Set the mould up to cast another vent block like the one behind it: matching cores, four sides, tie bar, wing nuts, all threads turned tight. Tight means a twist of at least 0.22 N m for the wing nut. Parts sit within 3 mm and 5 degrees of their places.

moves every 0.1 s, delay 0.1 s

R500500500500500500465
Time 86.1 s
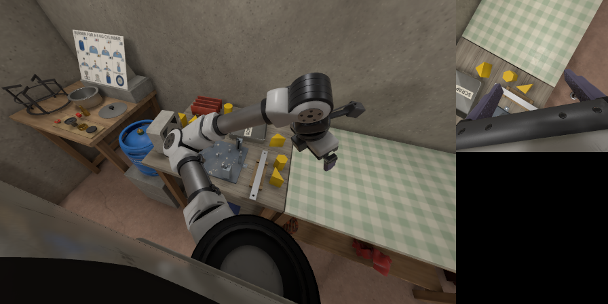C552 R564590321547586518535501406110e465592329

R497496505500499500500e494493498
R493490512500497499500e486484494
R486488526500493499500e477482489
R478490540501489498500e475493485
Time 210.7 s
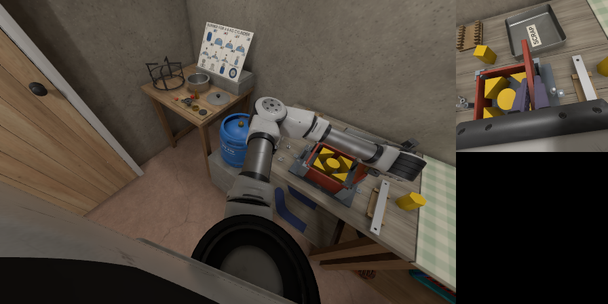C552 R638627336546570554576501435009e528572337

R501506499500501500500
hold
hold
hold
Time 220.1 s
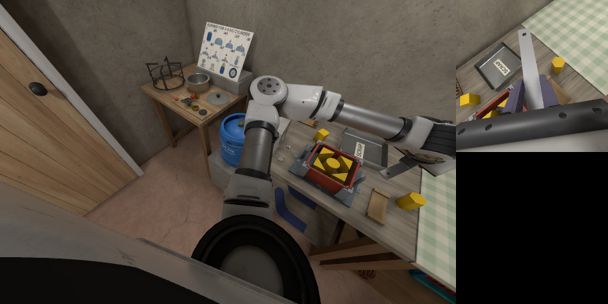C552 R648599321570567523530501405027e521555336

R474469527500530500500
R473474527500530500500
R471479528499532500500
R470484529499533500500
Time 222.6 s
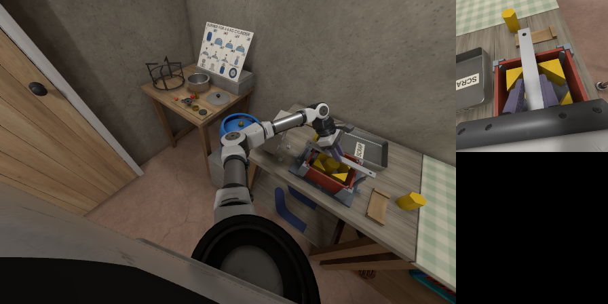C552 R622636346556568452435500424027e507602337

R500507500
R500508501
R500510500
R500512500
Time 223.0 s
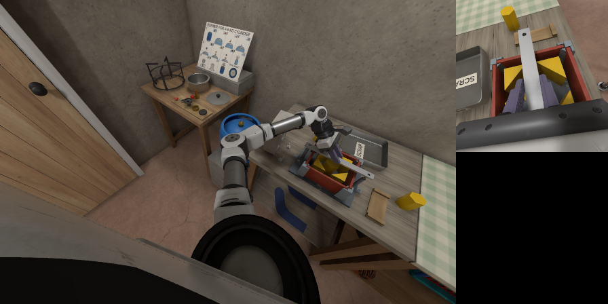C552 R622639346556567452435501424027e506604336

R500513500
R500510500
R500506500
R500502500
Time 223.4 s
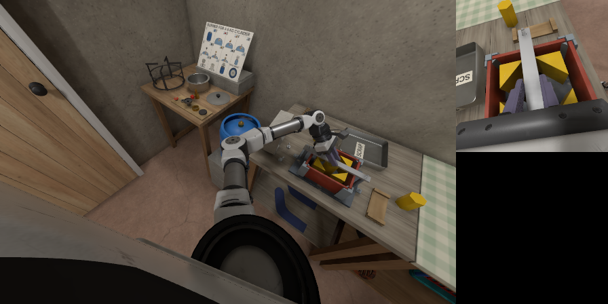C552 R622643346556567452435501424027e507606335

R500501500
hold
hold
R500501500500500500510
R500501500500500500505
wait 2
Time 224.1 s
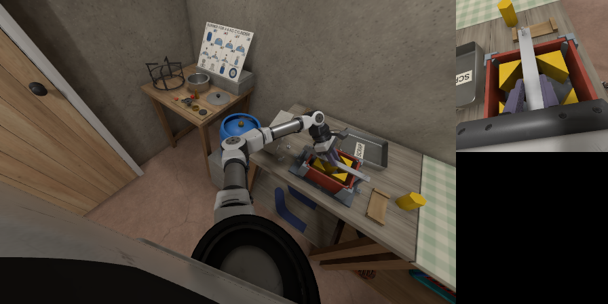C552 R622644346556567452435500424027e507606335

hold
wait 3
R500489500
R500476500500500500503
R500457500
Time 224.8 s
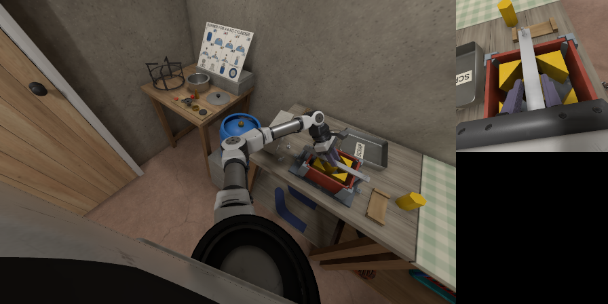C552 R622643346556567452435500424032e507606335

R499445499
R499435499
R499433499
R499435500501500501500
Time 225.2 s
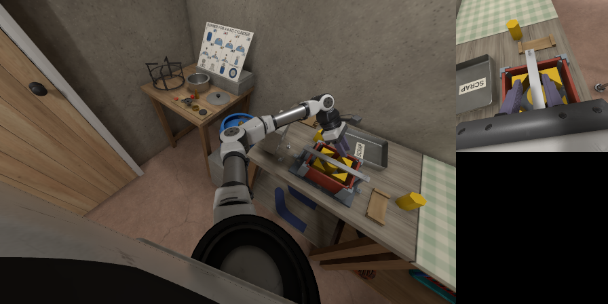C552 R622622346557567452435500424035e506596338

R496444501502499502500
R486463506506494508500
R473482511511488514500
R463499515515484519500
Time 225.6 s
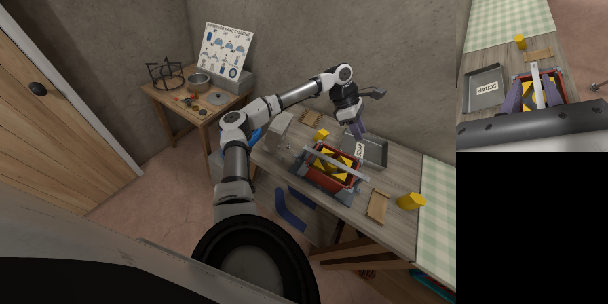C552 R621601347556569454436501423035e506582340

R458510517515482521500
R456519518515482523500
R455525518513482524500
R455531517512483524500
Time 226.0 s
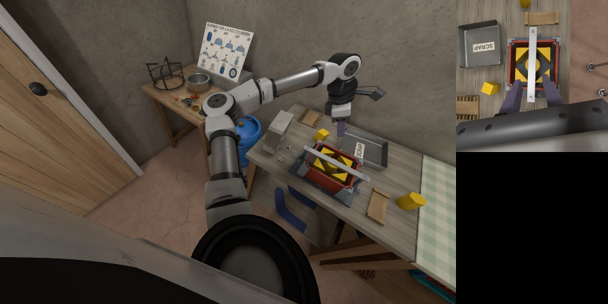C552 R604602354539591485457503410035e495566338

R455536516510484523500
R458541514508486522500
R461546513507487520500
R467552512505489518500
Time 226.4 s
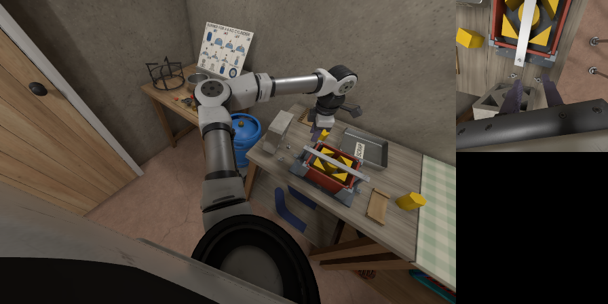C552 R585616360509599505477507403035e491558337

R471557510504491515500
R477559509502493511500
R483557507501495507500
R489547505501497504500
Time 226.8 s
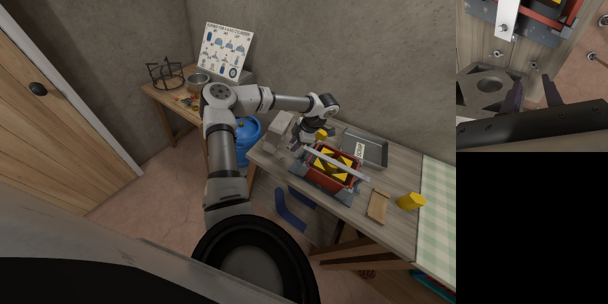C552 R573639365487599510488509401035e494562338

R495534502
R498517500
R500505500
hold
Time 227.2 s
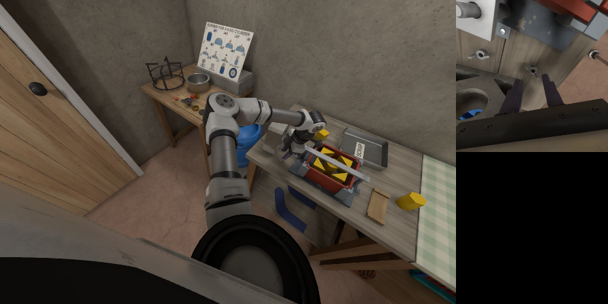C552 R570653366483598511491509401035e495569339

R500500500
hold
R499505500
R499512500500501500500
R498519501
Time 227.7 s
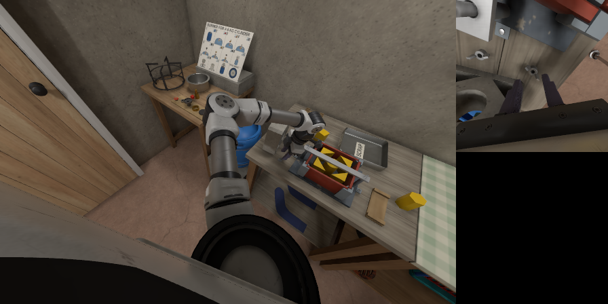C552 R570655366483598511491510401035e495569339

R499522501500501500500
R499520501
R499517501
R499511501
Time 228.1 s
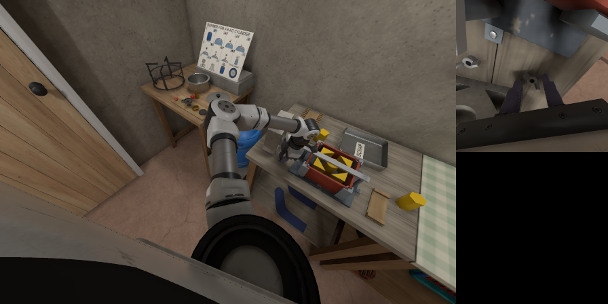C552 R569663366483598511489509401035e496573339

hold
hold
R500501500500500500465
hold
hold
